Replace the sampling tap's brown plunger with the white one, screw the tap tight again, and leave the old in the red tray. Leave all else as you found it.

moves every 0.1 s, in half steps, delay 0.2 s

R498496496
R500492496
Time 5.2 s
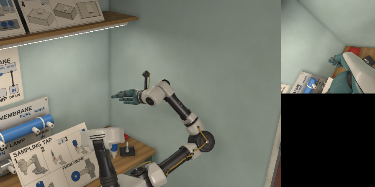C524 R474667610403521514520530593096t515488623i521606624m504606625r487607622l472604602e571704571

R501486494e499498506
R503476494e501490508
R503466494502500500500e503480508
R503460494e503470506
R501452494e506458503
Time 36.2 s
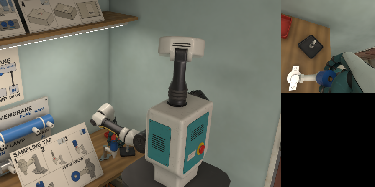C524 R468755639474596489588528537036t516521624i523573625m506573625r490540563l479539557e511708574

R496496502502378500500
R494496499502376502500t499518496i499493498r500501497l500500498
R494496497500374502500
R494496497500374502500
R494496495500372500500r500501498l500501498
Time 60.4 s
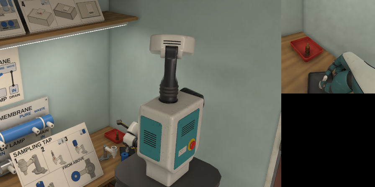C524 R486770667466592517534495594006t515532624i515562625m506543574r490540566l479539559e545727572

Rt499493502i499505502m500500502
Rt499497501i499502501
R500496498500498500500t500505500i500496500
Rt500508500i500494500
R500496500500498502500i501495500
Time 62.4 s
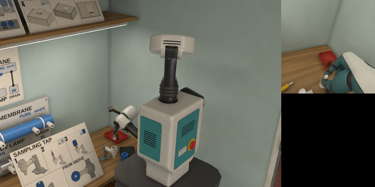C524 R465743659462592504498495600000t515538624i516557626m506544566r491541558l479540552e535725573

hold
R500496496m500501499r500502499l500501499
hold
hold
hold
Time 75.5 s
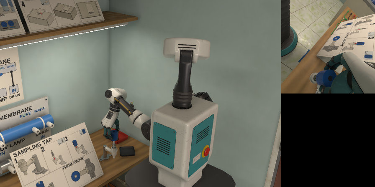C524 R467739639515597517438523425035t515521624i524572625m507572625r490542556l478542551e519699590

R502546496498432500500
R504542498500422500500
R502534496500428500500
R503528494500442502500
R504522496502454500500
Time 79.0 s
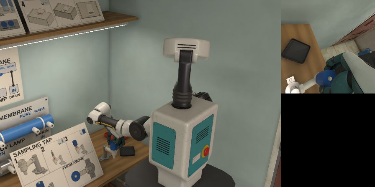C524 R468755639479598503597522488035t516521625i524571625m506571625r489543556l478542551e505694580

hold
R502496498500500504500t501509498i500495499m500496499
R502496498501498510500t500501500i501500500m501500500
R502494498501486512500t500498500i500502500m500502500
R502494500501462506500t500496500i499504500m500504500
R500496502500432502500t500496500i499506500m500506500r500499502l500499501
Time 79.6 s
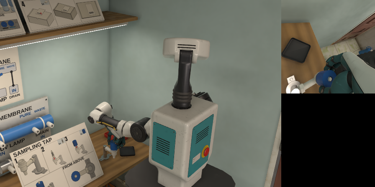C524 R468755639475597503596526489037t516519625i524572625m506572625r489543556l478542551e506696580

R498496502500404500500t499497500i500504500r500498504l500500503
R498498502500386500500t499499500m500502500r500499503l500499503
R498496502500378500500t499501500r500499506l501498506
R496496502500378500500
R494496501500378500500r500499505l500500503
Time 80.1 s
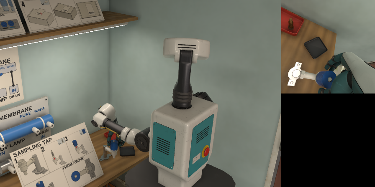C524 R468754640478596484579528555047t515515625i524577625m506578625r490541560l478541554e512705574

R494498499500378500500r500500502l500500502
R494498497500380500500r500500502
R494496495500380502500
R494496495500378502500
R496496496500378502500l501500500
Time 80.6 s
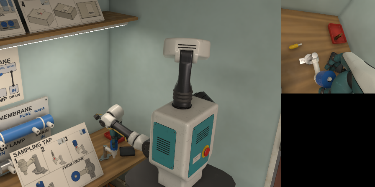C524 R467754640504596472491528595046t515516625i524577625m506578625r490540566l478539559e520713570

R497498494500378500500
R497496492500378500500
R497496490500376500500
R499496490500372502500
R499496490498372502500
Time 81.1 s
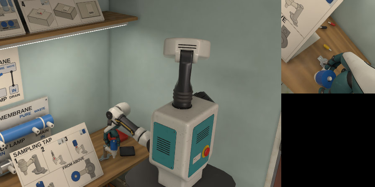C524 R467754640526596489412528539046t515516625i524577625m506578625r490540566l479539559e526713576

R503496490498374500500
R503496490498374500500
R505496492498376500500
R505496492498378500500
R507496493500380500500
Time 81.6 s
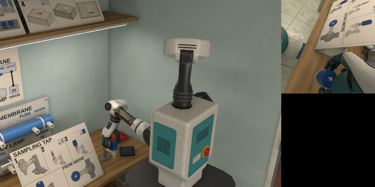C524 R467755639522596518426528439046t515516625i524577625m506578625r490540566l479539559e521705585

R507494495500392500500
R504494496500408500500
R502494498500442500500
R502496496500474500500
hold
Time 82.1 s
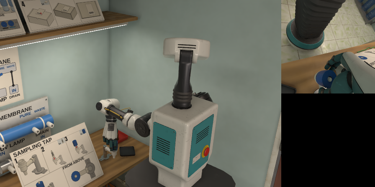C524 R467754639499596528504528404046t515516625i524577625m506578625r490540566l479539559e511693588

hold
R500496498
hold
hold
Rt500509500i500491500m500491500
R500496496500504500500t500513500i500488500m500488500
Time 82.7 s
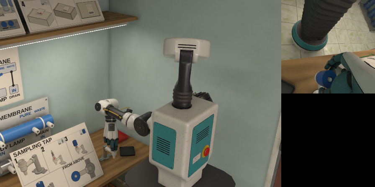C524 R468754639497596527510528404046t515516625i524577625m506578625r490540566l479539559e510692588

R500496496500524500500t500505500i500494500m500495500
R498498498500550500500t501507498i499499499m500499498r500500499l500500499
R498498500502584500500t502514496i498497498m500497497r500500497l500500497
R496498500502606500500t503519495i499494498m500494497
R496496500500618500500t502516496i499492498m500493498r500500497l501501497
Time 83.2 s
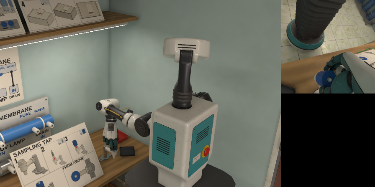C524 R467754639502596527494527404038t514519625i524572626m506573626r490540566l479539559e511694588

R496496500500622500500t502517496i499490498m500491498r500500497
R496496502502624500500l501501498
R496496502502626500500r500500497l500500498
R498496502502628500500
R500496504502628500500r500501497l500500498
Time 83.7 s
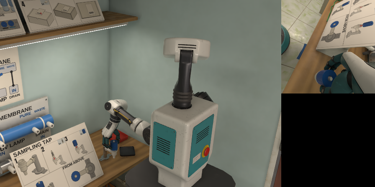C524 R467755639525596513416528453036t514522624i524573625m506573625r490540561l479540555e522705585

R500496504502626500500
R502496504500622500500
R502496502500620500500r500501498l500501498
R504496502500622498500
R506496501500622498500
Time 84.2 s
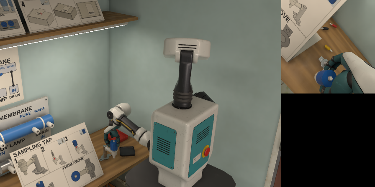C524 R467755639522596484420527553036t514521624i524572625m506573625r490541558l479540552e526714575

R506496501500622498500t503518496i499492499r500501499l500501500
R506496499500624498500
R506496499500622498500
R506496497500622498500
R506496497498622498500
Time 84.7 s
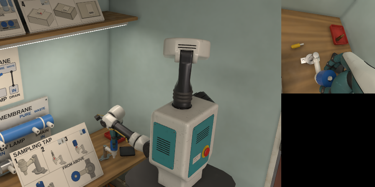C524 R468755640497596473507528596036t515521624i524572625m506573625r490542556l478542551e520713569

R507496495498624498500
R505496492498622500500
R505496492498616500500
R503496492498600500500
R503496494498578500500
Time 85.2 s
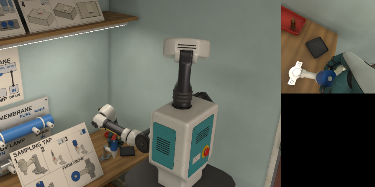C524 R468755639475596489587528541036t515521624i524572625m506573625r490542556l478542551e511704574

R503496494498544500500
hold
hold
Rt503516496m500493498
R502496498500494500500t501507499i499497499m500497499
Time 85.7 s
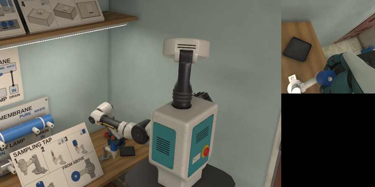C524 R468755639473596504596527489036t515521624i524572625m506573625r490542556l478542551e508698579

R502496498500474500500t500499500i500501500m500501500
R502496500500448502500t500498500i500503500m500503500
R500496502500416502500t500497500i500504500m500505500
R498496502500394500500
R498496502500382500500m500501500
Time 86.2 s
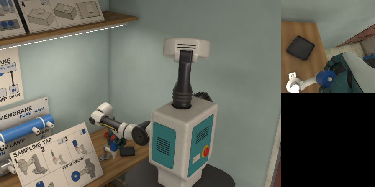C524 R468755639473596499596527505040t515518624i524573625m506574625r490542556l478542551e509700577

R496498502500378500500i500501500r500499501l500499501
R496498502500380500500r500497503l500500503
R494496499502380500500m500501500r500498506l500499504
R494496499502378500500m500501500l501498506
R494498497500378500500r500500503
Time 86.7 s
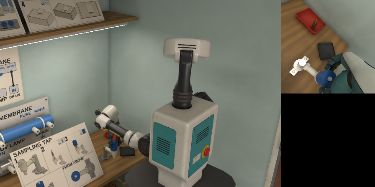C524 R468755640486596475548528583045t515516624i524577625m506577625r490541557l478542552e516710571

R494498495500378500500r500500502l500500502
R495496493500378500500r500500502l500500502
R495496491500378502500r500500502
R497496494500378502500r500500502
R497496492500378502500r500500502l501499501
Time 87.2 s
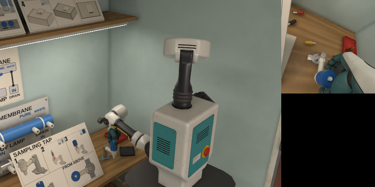C524 R467755640515596476452528583046t515516624i524577625m506578625r490540563l478540558e524714571

R499496492500376500500
R499496490498374500500
R501496490498372500500
R503496490498372500500
R505496490500376500500
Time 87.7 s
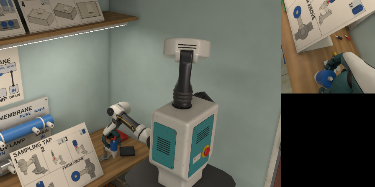C524 R467755639528596502404528497046t515516624i524577625m506578625r490540566l479539560e525710581

R505496492500378500500
R505496492500378500500
R507494495498384500500
R507494495498398500500
R504494496500422500500
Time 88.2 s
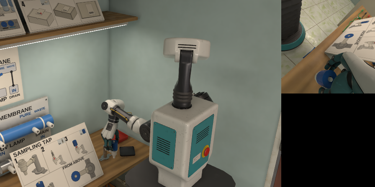C524 R467755639512596526458528414046t515516624i524577625m506578625r490540566l479539560e516699587

R502496496500458500500
hold
hold
hold
Rt500508500i500492500m500492500
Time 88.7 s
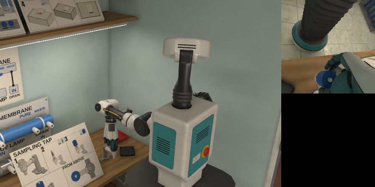C524 R468755639497596527510527404046t515516624i524577625m506578625r490540566l479539560e510692588

R498496498502506500500t500512500i500488500m500488500
R498496498502526500500t500511500i500489500m500489500
R496498498500552500500t500504499i499500499m500501499l500500499
R496498500500584500500t501511497i498498498m499498498r500501498l500500498
R494498501502608500500t502518495i498495498m499495497r500500497l501500497
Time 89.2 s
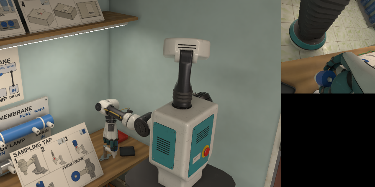C524 R467755639500596528500528404037t515519625i525571626m507572626r490540566l479539560e511693588

R494498499502618500500r500500497
R494496499502622502500t501517496i499490498m500491497r500500497l501501497
R496496502502624502500m500491498r500500497
R496496504500626500500r500500497l500500498
R498498504500628500500m500492498r500500497l500500498
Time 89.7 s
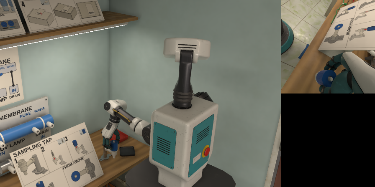C524 R467755639523596516421528445036t515522624i524572625m506573625r490540562l479539556e520703586

R500498504502628500500
R500496504502626500500r500501497l500501498
R502496504500622498500
R504496504500622498500
R504498502500622498500i499492499r499501499l500501499
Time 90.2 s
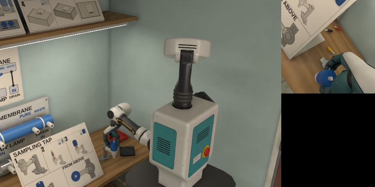C524 R467755639524596487415527545036t515521624i524572625m506572625r491541558l479540553e526713577

R506498503500624498500
R506496501500622498500
R506496499500622498500r500502499l500501499
R506498499500622498500
R506498497498622498500
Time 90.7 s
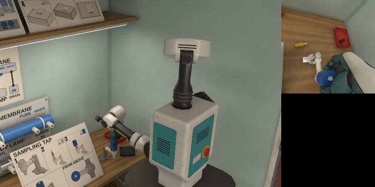C524 R467755640500596473497527596036t514521624i524572625m506572625r490542556l478541552e522714570

R507496495498620498500
R507496495498622498500
R505496492498622498500
R505496492498618500500
R505496492498602500500t504518496i498492498
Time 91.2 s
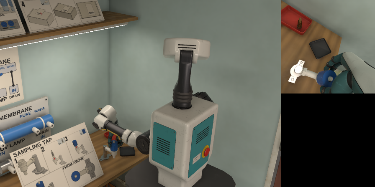C524 R468756640476596487582527550036t513521624i524571625m506573625r490543556l478542551e513707572

R503496492498576500500
R503496494496542500500
hold
hold
R502496496500500500500
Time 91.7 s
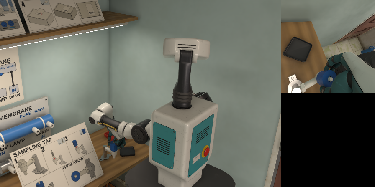C524 R468756639473596504596527488036t514521624i524571625m506572625r490543556l478542551e508698579

hold
Rt502512498i499495499m500495499
Rt500503500i500499500m500499500
R502496498500492502500t500499500i500502500m500502500
R500496498500470502500t500497500i500504500m500504500
R500496500500442500500t500497500i500504500m500504500
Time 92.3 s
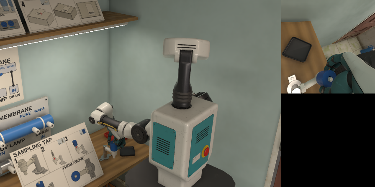C524 R468756639473596503596527489038t514520624i524572625m506573625r490543556l478542551e507697579

R498496500500410500500m500502500
R498498502500390500500r500499502l500499501
R498498502500382500500i500501500r500497503l501498503
R496496502502380500500m500501500r500497505l501498505
R496496502502378500500t501500500r500499506l500499503
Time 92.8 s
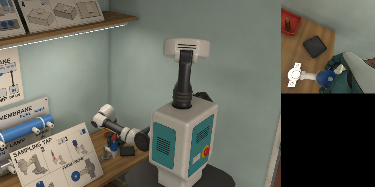C524 R468756640477596485582528551045t514516624i524576625m506576625r490542557l478542551e511704574

R496496502500378500500
R494498499500378500500r500499503l500500502
R494498497500378500500r500500502
R495498493500378500500r500500502
R495496493502378500500l500500502
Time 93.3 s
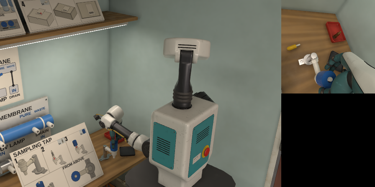C524 R467756640501596472496528596046t515516624i524577625m506577625r490540564l478540556e520713570

R495496493500378502500r500500501
R497496494500378502500r500500501
R497494492500376500500l501500501
R499496490500376500500
R499496490498374500500l501499501
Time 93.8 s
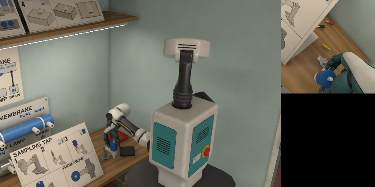C524 R467756640525596488414527543046t515516624i524577625m506577625r490540566l478540558e526713575

R501496490498372500500
R503496490498374500500
R505496492500376500500
R505496492500378500500
R505494492500378500500
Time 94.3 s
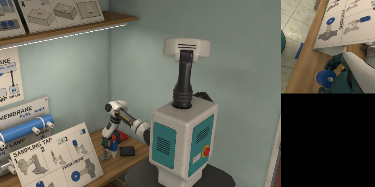C524 R467756639523596517422528444046t515516624i524577625m506577625r490540566l479539560e522705584

R507494495498386500500
R506496497498402500500
R504496496500430500500
R502496496500464500500
hold
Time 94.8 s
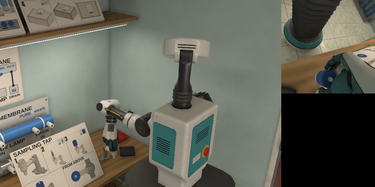C524 R467756639500596527501527404046t515516624i524577625m506577625r490540566l479539560e511693588

hold
R502496496t500505500i500495500m500496500
R502496496502502498500t500512500i500488500m500488500
Rt500512500
R500496496502506500500t501508498i499498499m500499499
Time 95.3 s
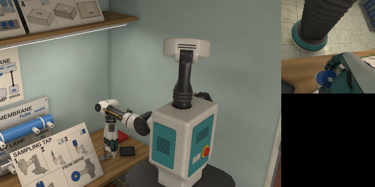C524 R468756639497596527510527404041t515519625i524574625m506575625r490540566l479539560e510692588

R500496498502524500500t502526492i498491497m500492496r500500497l500500498
R498498498500548500500t504542483i497482494m500484492l500500497
R496496498500580500500t505544481i498479493m499480492r500500497l501500497
R494496497502604502500t506545480i497476492m499477491r500500497l501501497
R494496499504616502500r500500497
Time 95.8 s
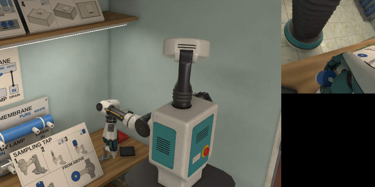C524 R468756639504596527488528405035t515522624i524572625m506573625r490540564l479539557e511694588

R494496501502620500500i497477493r500500497l500500498
R494496503502620500500r500500497l500500498
R496496504502620500500
R498496504504620498500r500501497l500501498
R498496504502620498500
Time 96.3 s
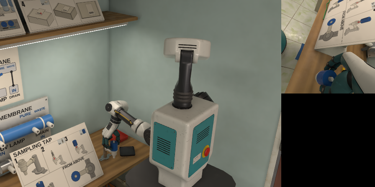C524 R467756639525596511413527459035t515523624i523571625m506573625r491540559l479540554e522705585

R500496504502620498500
R502496504502620498500t505544480r499501499l500501499
R504496504502618498500
R504496504500618498500
R506496505500620496500r500502499
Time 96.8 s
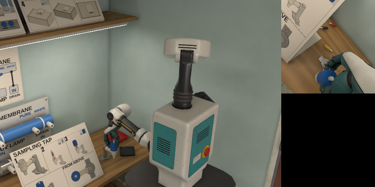C524 R467756639522596484421527555034t515523624i524572625m506573625r490541557l478541551e527714575

R508496503500620496500
R508496501500620498500
R508496501498620498500
R508496499498620498500
R508496497498620498500
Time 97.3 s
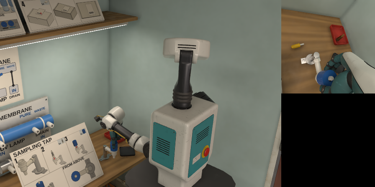C524 R467756639497596474507526596034t515523624i524571625m505573625r490543556l478541551e521714569

R509496495498622498500
R509496493498618500500
R509496493496602500500
R509496491496580500500t512544480
R507496491496548500500
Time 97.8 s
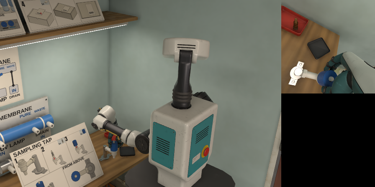C524 R467756640475596490585527545034t509523624i524570625m506573625r490543556l478541551e512706572

Rt518544480m498475490
hold
Rt521544480
hold
Rt512524494i498490497m500487496
Rt499500500i499500500m501500500
